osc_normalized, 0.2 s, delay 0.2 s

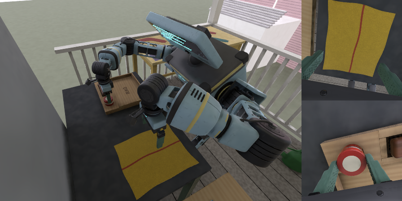R 583 -219 73, 0 1 -100, 1 -100 -1, 55. L 503 221 225, 0 0 -100, 0 -100 0, 110. Base. Camera 664 524 706, -33 -66 -68, -90 44 1

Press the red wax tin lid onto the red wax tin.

[-0.001, 0.000, -0.032, 0.000, 0.000, 0.000, 0.18, 0.000, 0.000, 0.000, 0.000, 0.000, 0.000, -1.00, 0.000, 0.000, 0.000]
